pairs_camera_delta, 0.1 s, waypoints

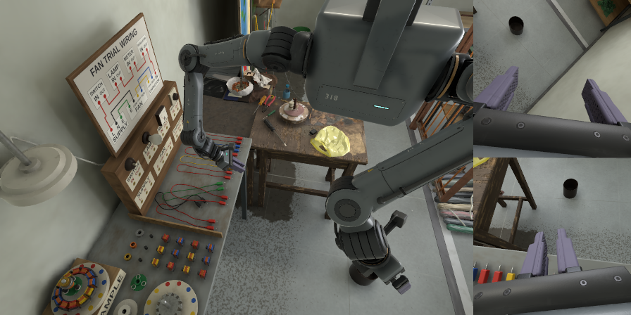R 20 46 1196, 74 44 51, 2 73 -68, 18. L 347 259 620, 56 53 64, 38 53 -76, 94. Camera 1040, -4 -65 -76

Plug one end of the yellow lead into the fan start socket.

R: position x=-66 y=-26 z=+64 rotation rx=+2.7 ry=+6.4 rz=+7.8 | L: position x=-1 y=+0 z=+0 rotation rx=-0.1 ry=-0.4 rz=-0.5
